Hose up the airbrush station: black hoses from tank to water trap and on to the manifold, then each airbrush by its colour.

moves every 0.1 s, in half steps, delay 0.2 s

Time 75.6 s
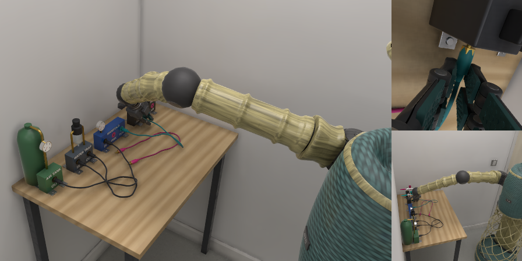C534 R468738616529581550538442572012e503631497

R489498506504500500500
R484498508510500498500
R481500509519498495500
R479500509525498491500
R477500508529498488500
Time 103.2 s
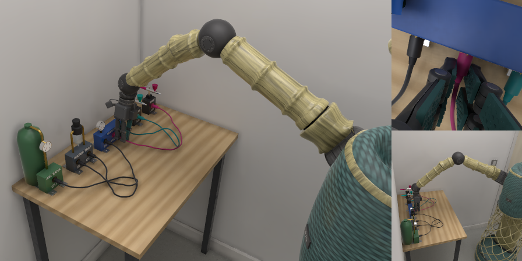C534 R447739580488597480545523586012e528607536

R487496510495502502500
R494496504
R500498500501502503500
hold
R502498501
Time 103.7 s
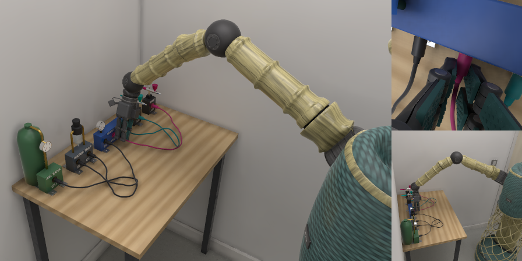C534 R447738580484594470545534583012e532609543

hold
hold
R502498501500500500538
hold
hold
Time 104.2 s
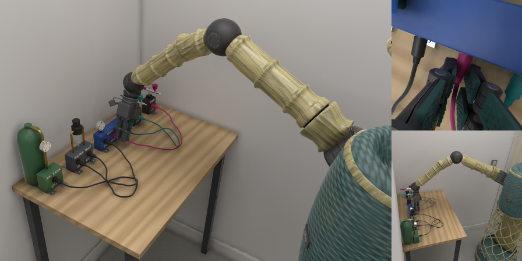C534 R447739580483594470544534583012e533608543

hold
hold
hold
hold
hold
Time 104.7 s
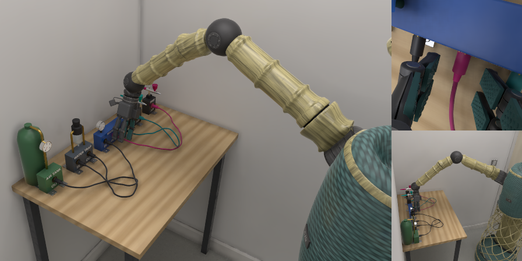C534 R447738580483594470544534583050e533608543

R519488491
R542476483
R562458476502500501500e536428491
R572446467505500498500
R565440443512500492500
R553442420521500487500
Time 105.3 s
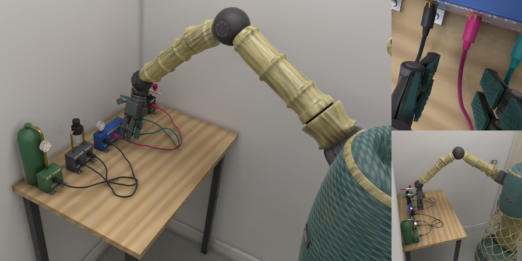C534 R457733577483594471544534583050e538599543

R545444408527500483500
R540448408527500481500
R533454421522500483500
R527466435519498486500
R517478455514498488500
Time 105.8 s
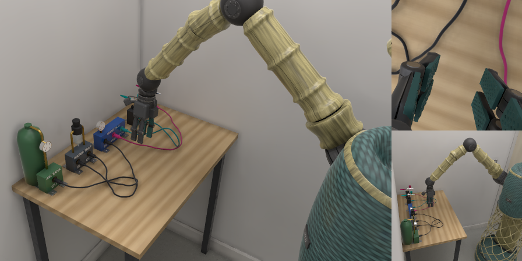C534 R471718556494599491547511587050e539574516

R509486469509500493500
R502492484
R502498496501500498500
hold
R500500500
